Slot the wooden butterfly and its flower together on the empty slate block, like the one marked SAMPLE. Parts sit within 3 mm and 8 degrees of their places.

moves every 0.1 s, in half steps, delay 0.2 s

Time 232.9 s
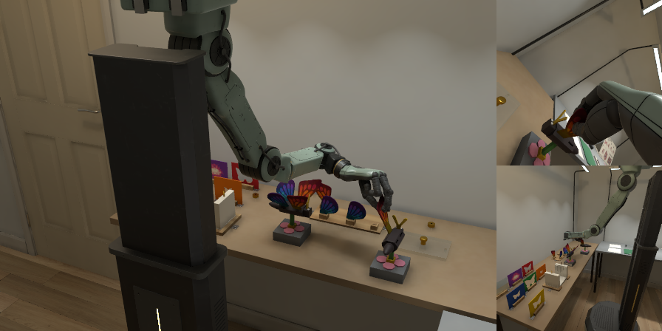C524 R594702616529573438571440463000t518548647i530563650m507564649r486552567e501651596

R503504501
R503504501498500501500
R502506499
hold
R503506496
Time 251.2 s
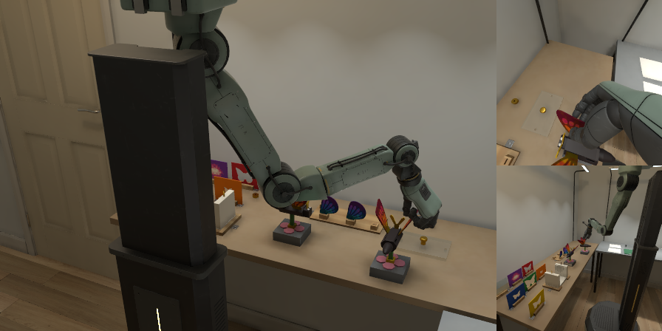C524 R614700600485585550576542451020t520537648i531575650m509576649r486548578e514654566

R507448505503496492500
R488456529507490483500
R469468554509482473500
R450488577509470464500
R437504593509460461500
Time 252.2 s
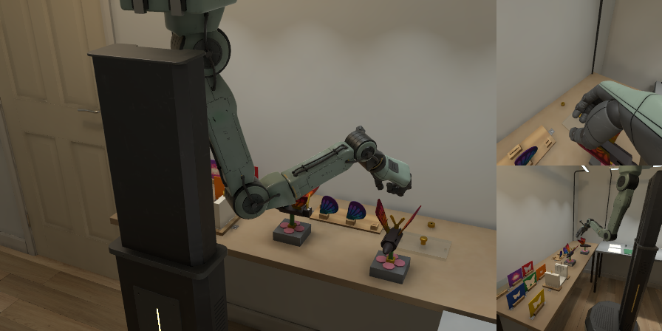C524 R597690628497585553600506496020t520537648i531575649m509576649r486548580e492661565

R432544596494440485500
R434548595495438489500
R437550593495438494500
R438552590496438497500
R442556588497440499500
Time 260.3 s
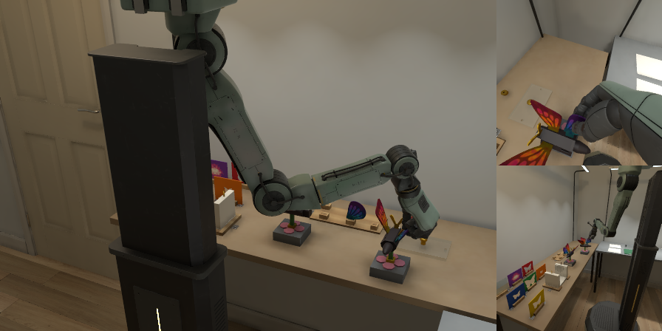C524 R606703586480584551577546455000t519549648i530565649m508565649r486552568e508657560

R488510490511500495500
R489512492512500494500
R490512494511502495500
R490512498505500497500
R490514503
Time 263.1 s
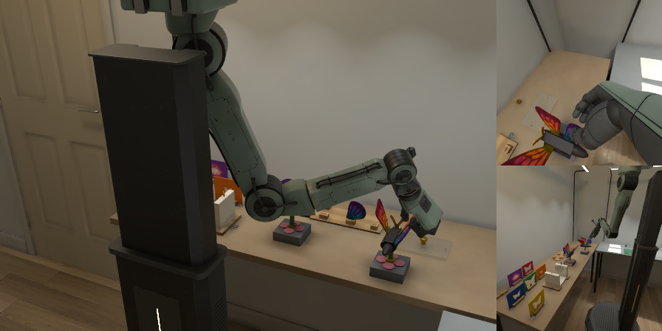C524 R608693582487578561583542464020t519537648i530576650m508576650r487549579e503659557

R474478608497458459500
R468492609493456461500
R464502609488454463500
R461512608483452466500
R459520609479452468500
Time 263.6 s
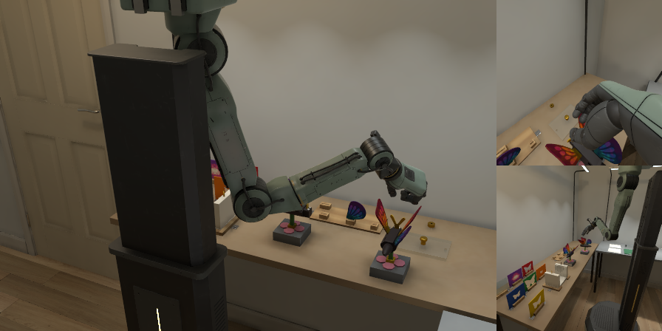C524 R603685608495583555600508497020t519536648i530576650m508576650r486548579e494661561

R458532607477450473500
R457542605475450477500
R463550602474448480500
R465560599473448482500
R467570593475448486500
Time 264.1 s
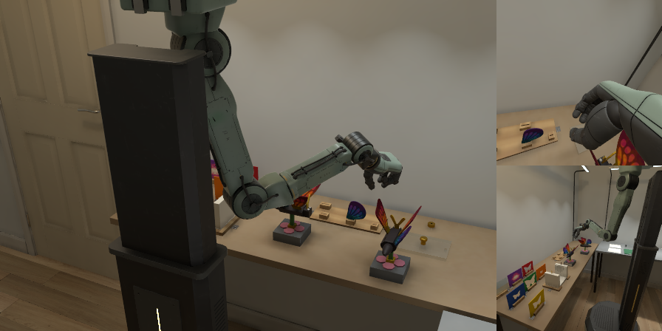C524 R592692637498594535589485543020t519536648i530576650m508576650r486548579e491662566

R470578590477448490500
R478580574482454491500
R484576556486462494500
R491566534491476496500
R496554518496488497500
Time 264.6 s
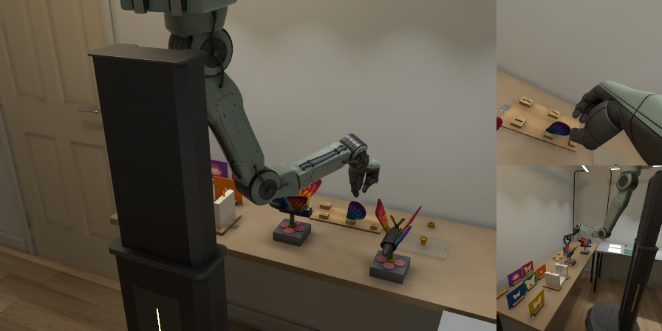C524 R584713662500599510553491584020t519536648i530576650m508576650r486548579e502656580

R498546505
R501540502
R501534502
R500526500
R500514500
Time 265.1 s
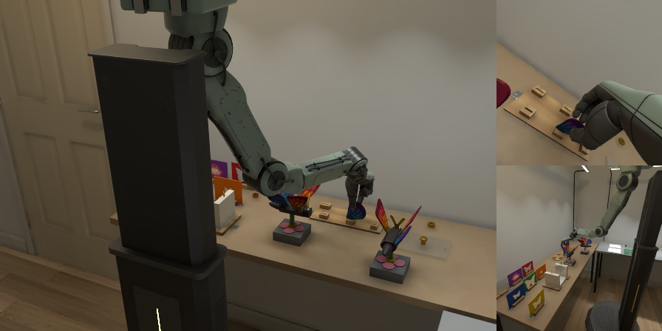C524 R583727665500600507546493589020t519536648i530576650m508576650r486548579e505654583

hold
hold
hold
Ri500499500m500499500
Rt500503500i500496500m500495500
hold
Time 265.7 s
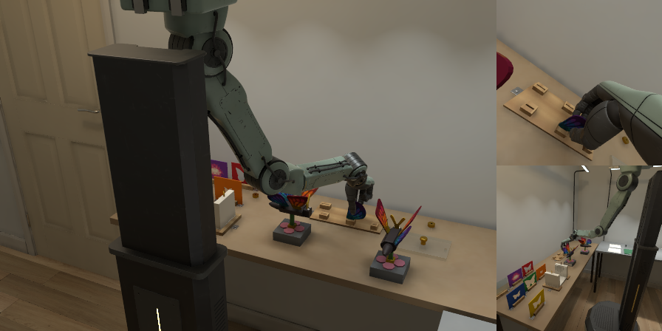C524 R583729665501600507546493588020t519536648i530576650m508576650r486548579e505654583

Ri500496500m500495500
Rt500503500i500495500m500495500
Rm500495500
Rt500503500i500495500m500495500
Rt500503501i500495500m500495500
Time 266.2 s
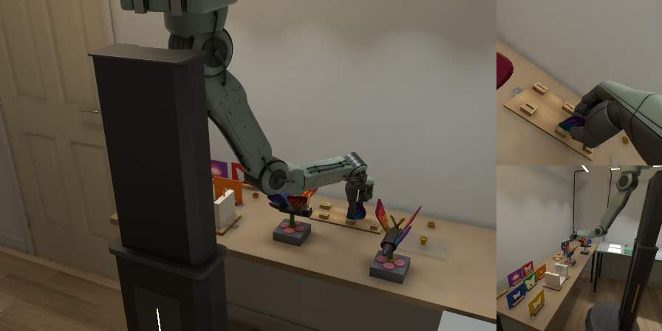C524 R583729665501600507546493588008t520541648i531569650m508568650r486548579e505654583

Rt500503501i500495500m500495500
Rt500504500i500495500m499500500
Rt500506500i500499500
R497502499t500506499m500501499
Rt501509497i499494498m500493497r500500499
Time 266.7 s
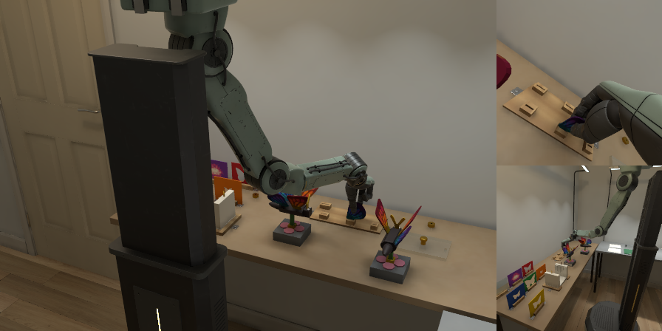C524 R583729666501600508546493588001t520545649i531564651m508565650r486548579e505654583

Rt502518492i497488495m499487494r500500497
R500498500t503526488i496483493m498484492r500500496
R502488499
R502474499i497486494m499486493r500500497
R502458499500502500500r500500497
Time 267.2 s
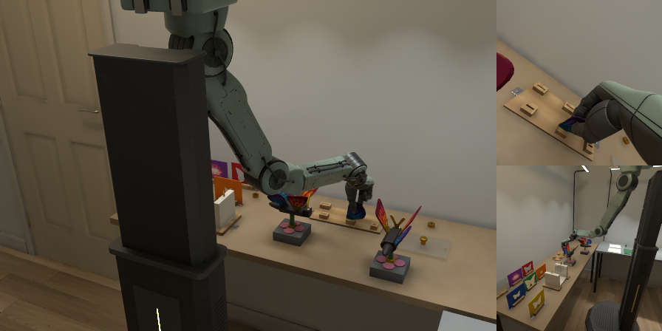C524 R583729666500600507546493589000t519547648i531563650m507563650r487548576e505654583

R497456495496504500500r500500497
R494456488484510499500i496486494r500501497
R490454476472518499500r500501497
R483450459468528494500
R478446439466536486500r500501497
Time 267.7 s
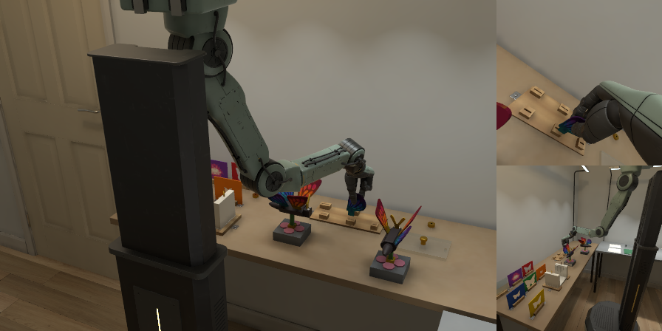C524 R582717662501600496553502585000t519547648i531562650m505563649r486549571e502656583

R471444422471542479500
R470444412477546473500
R471448405484548468500t503526489r500502499
R472452402491550464500
R474458401499550462500
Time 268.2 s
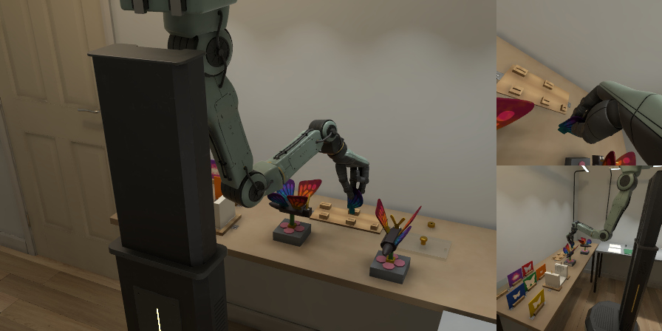C524 R576702640515595472583503556000t519547648i531562650m505562649r486551568e486662574

R479464403505550461500
R484470407511548461500
R489476413515548459500
R497486420517546460500
R505494430521546462500
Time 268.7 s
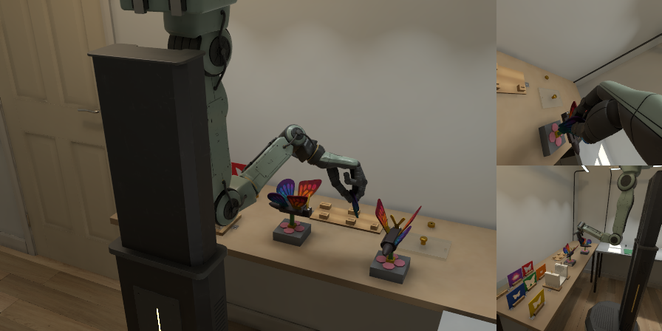C524 R571692616532589468595472516000t519547648i531562650m505562649r486552568e472664561

R515506445522542464500i496485493
R525520460520538465500
R530534476517532471500
R535542489512524480500
R533540494507514487500
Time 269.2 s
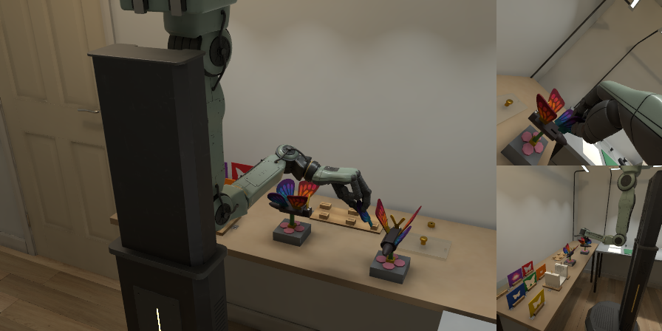C524 R576693600550581470577443472000t519546648i531562650m505562649r486552568e467664555

R523532493
R511520495
hold
hold
hold
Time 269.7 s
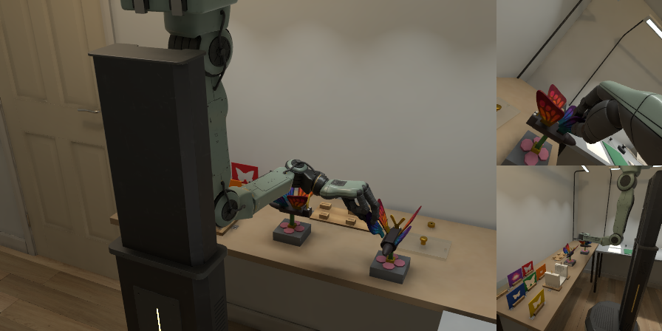C524 R582701599553579469570439463000t519546648i531562650m505562649r486552568e472664560

hold
R501502497501498502500t502526489i496485493
R500502496500496504500
R501502497
R502504499
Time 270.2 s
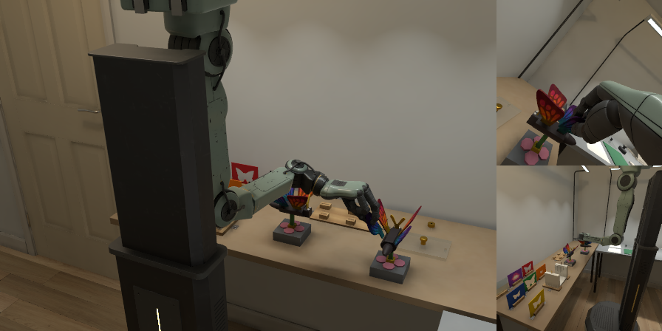C524 R582702598552580470571440464000t519546648i531562650m505563649r486552568e471664559

R504504498
R505504497
R505504497
R505504497502500499500
R505504493504500500500
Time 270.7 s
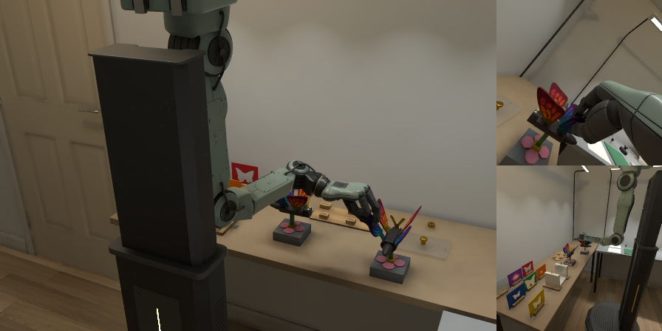C524 R583703598552580470571440464000t519546648i532562650m505563649r486552568e471664559

R504504491507500501500
R503504489509500500500
R505504488509500500500
R505506488509498500500i495484493
R506510490509498500500
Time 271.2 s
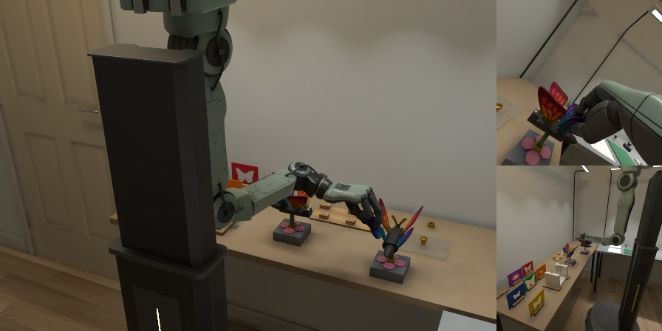C524 R584703596552581475571442461000t519546648i531561649m505563649r486552568e470664558

R507514492505500502500
R510520493
R513524495
R515528494t504527489i497488495
R513516495
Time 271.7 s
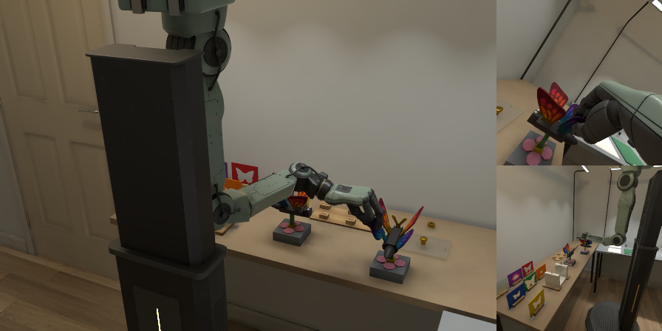C524 R585705594552583480572444458000t517546648i531561650m505562649r486552568e469664557

R504508498
hold
hold
R503504501
R498500501
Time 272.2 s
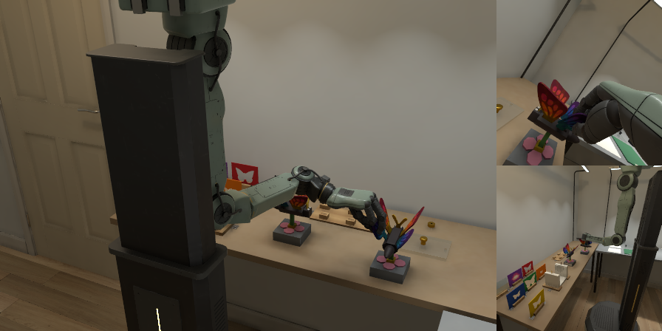C524 R586706594552583480572444458000t517546648i532561650m505563650r486552568e469664557

R497496499500500500500
R496494500
R496494505496502502500t506527489i496487494
R496494506494506501500
R498496505492506502500
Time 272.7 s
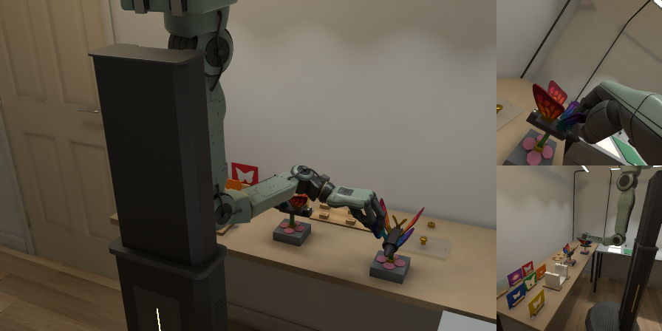C524 R585705594552583479572444458000t517546648i532562650m505563650r486552568e469664557

R500498504492506502500
R500498504492506502500
R497496504492506502500
R498498501492506502500
R500500500494506501500
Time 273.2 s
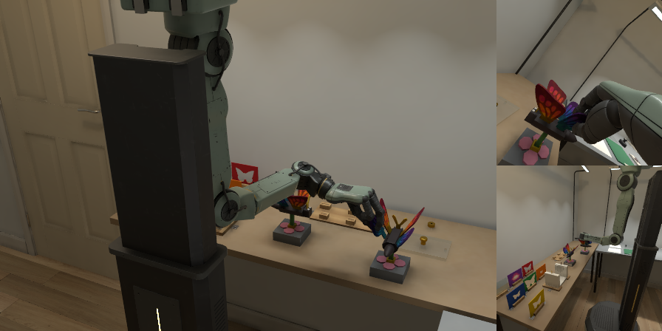C524 R584704595549582469570442458000t518546648i532561650m505563650r486552568e473664561

R499502503494506501500
R498502501494508501500
hold
hold
Rt507527489
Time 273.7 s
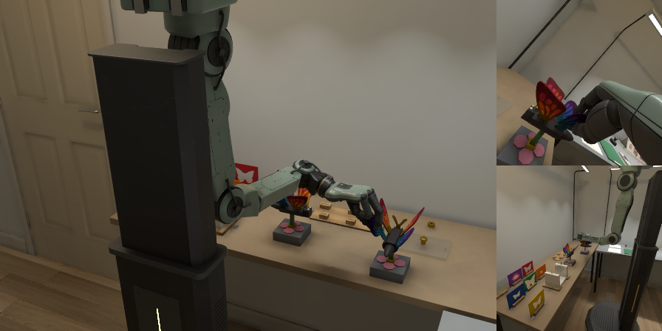C524 R584704595547580462568440458000t518546648i532561650m505563650r486552568e475664563

hold
hold
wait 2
R502502499500498500500
R502502499501496502500
R503502496501494502500
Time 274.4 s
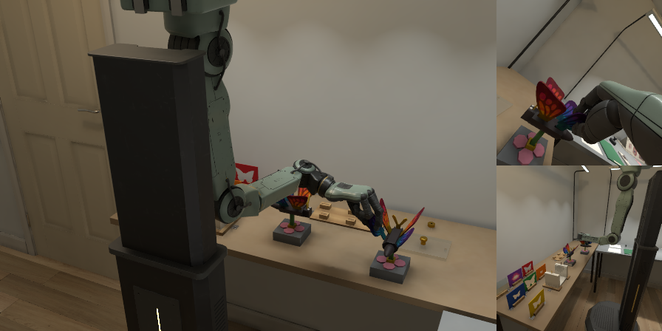C524 R584704595547580462568440458000t518546648i532561650m505563650r486552568e476664564

R503502496503494501500
R504502498
R504502498
hold
R502500499
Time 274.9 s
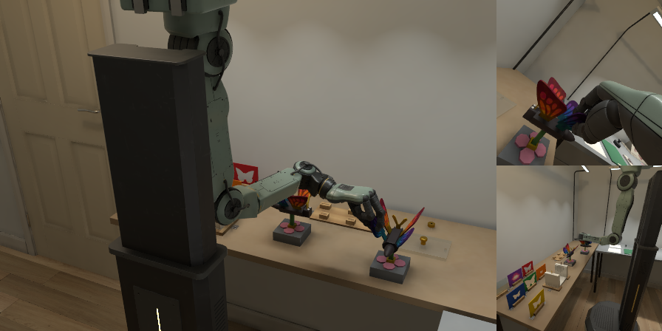C524 R585705594547581465570442459000t518546648i532561650m505563650r486552568e474664562

R504500498
R504500498
R504500498
hold
R502502499
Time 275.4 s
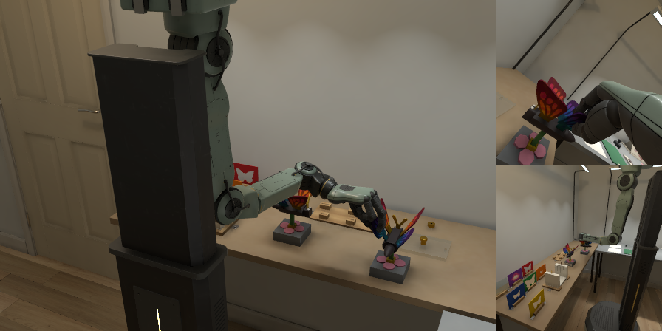C524 R586705594547581465570442459000t518546648i532561650m505563650r486552568e475664562

R501504497502500499500
R501506497
R501506497502500499500t508527489i495486494m501486492
R501506497502500499500
R501508497502500499500
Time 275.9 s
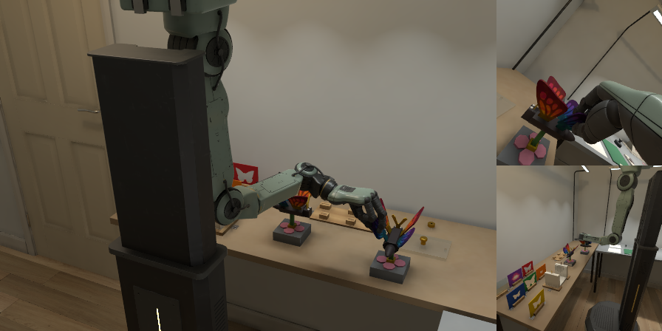C524 R586705593548581466570442459000t518546648i532561650m505563650r486552568e474664562

R502506499502500499500
hold
hold
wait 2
R502506499t509529488i497485493m501485491
R504508498501500497500t509530487m501484491
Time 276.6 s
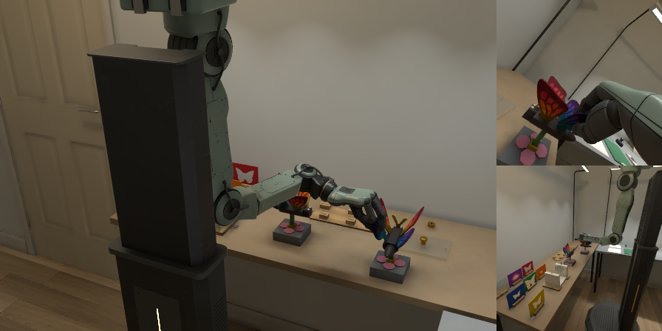C524 R586706593548581468570442458000t518546648i530562650m505563650r486552568e474664562

R504510498
R503510496
R504510498501502497500
R504510498
R505510497
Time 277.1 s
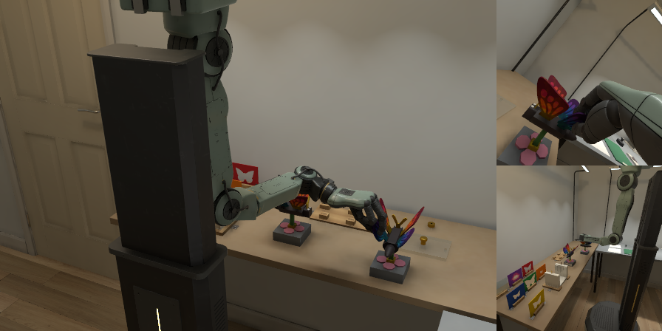C524 R586707593550580468568441457000t518546648i531561650m507563650r486552568e474664562

R505510497
R505510497503500501500
R505510497
R504510498
hold
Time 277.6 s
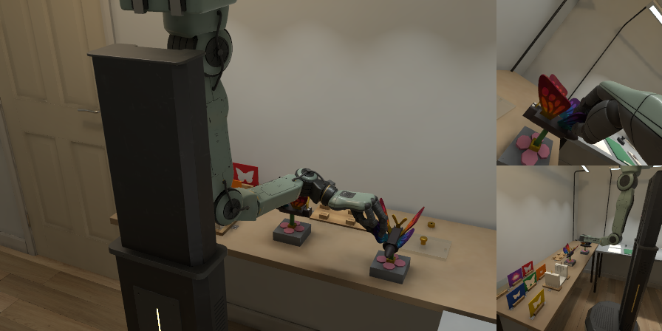C524 R587709592550581469568441456000t518546648i531561650m507563650r486552568e474664562

hold
hold
hold
R503508501497500499500
R500506504496502500500
R500504504496502500500
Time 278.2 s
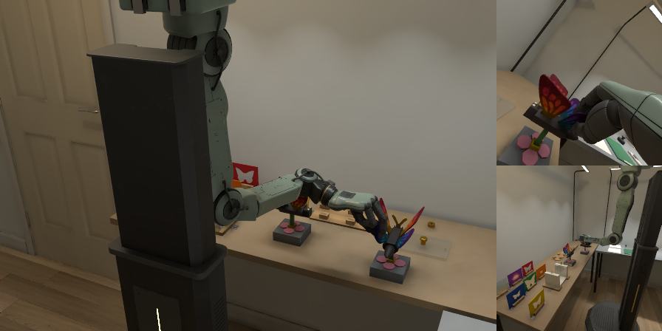C524 R587709592551580468568440457000t518546648i531562650m507563650r486552568e474664562

R501502506496500500500
R498500505496500500500
R496500505496500500500
hold
R501498502
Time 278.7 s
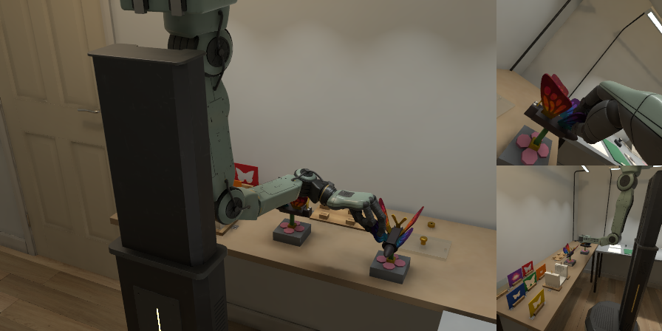C524 R586709594551579465567438459000t519546648i531562650m507563650r486552568e475664563

hold
R500500500
hold
hold
R500500500497500499500
hold
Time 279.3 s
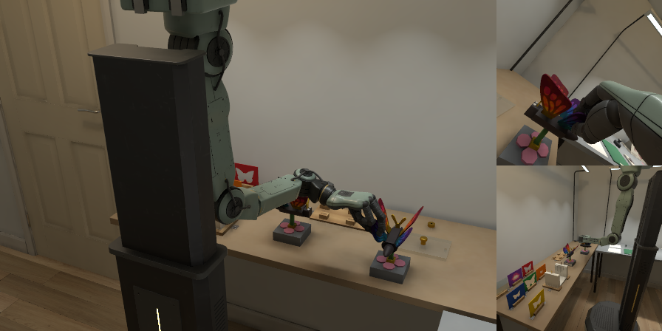C524 R586709594551579464567438459000t519546648i531562650m507563650r486552568e475664563

R498498501498500501500
R498498501498500501500
R500500500
hold
hold
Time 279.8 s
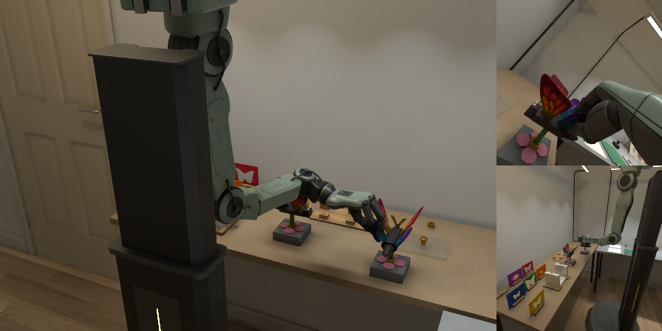C524 R586708594550578463567438460000t519546648i531562650m507563650r486552568e475664563

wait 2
Rt505515495i497492497m500491496
Rt501500500i500499500m500499500
Rt500499500i500501500m500501500
hold
Rt500500499i500501499m500501499
Ri500501500m500501500
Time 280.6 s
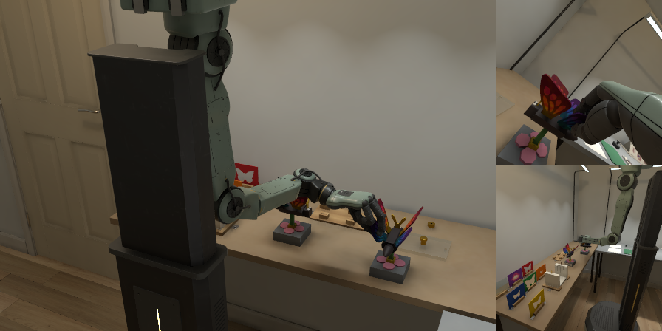C524 R586708594550578463567438460001t519544649i532563650m507564650r486552568e475664563

Rt500496500i500506500m499505500r500500501
Rt501491500i500511500m500511500r500498505
Ri499511500r500499506
Rt501495500m501507500r500499506
Rt500500501m501502500r500499506
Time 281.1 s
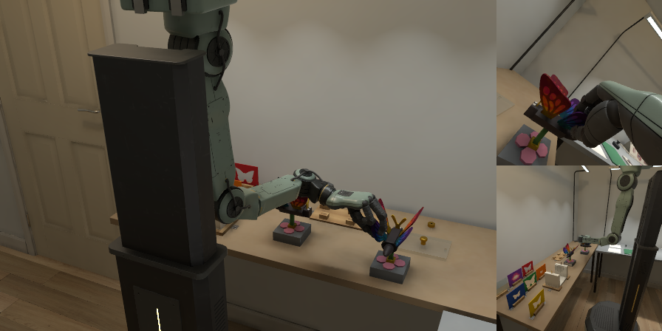C524 R586708594550578463567438460014t519538648i531571650m507572650r487551570e475664563

Rr500498505
R495494503r500498504
R488482506
R481470512r500500502
R474458515r500500501
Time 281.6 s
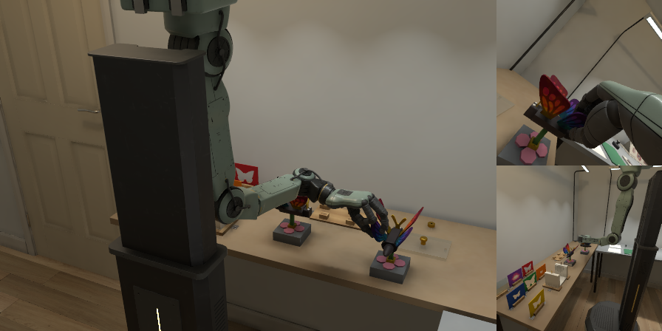C524 R585707594551578463567438460020t519537649i531576650m508576650r487548579e475664563

R472444516
R475430517
R480426517
R480430515
R484442513
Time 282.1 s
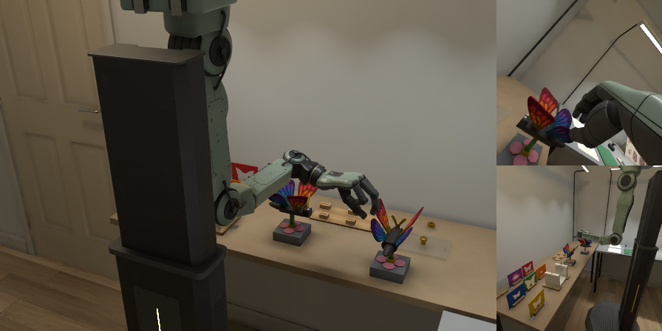C524 R578692599551578463567438460020t519537649i531576650m508576650r487548580e473664561

R490460507
R496478505
R499490503
R500498500
hold
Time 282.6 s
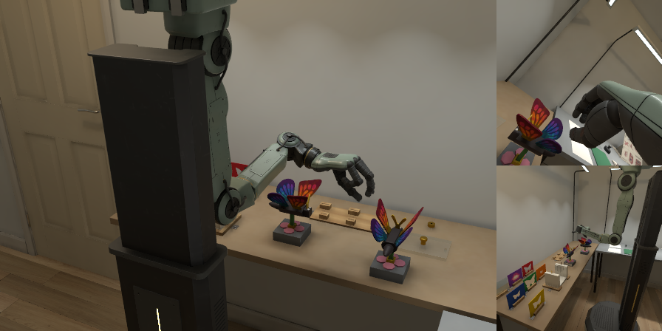C524 R575681601550578463567438460020t519537649i531576650m508576650r487548580e473664562

hold
hold
hold
hold
hold
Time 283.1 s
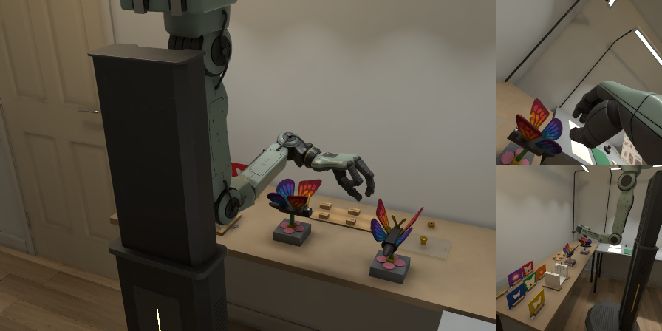C524 R575681601550578463567438460020t519537649i531576650m508576650r487548580e473664562

hold
hold
hold
hold
hold
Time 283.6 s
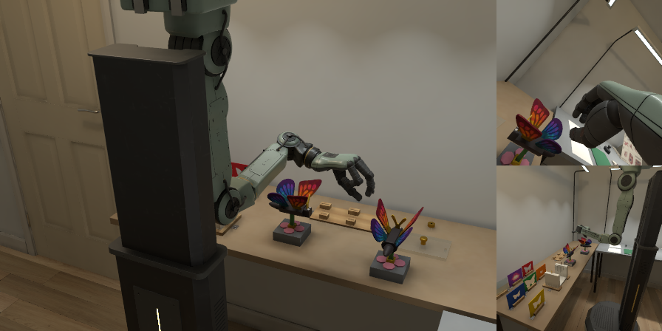C524 R575681601550578463567438460020t519537649i531576650m508576650r487548580e473664562

done
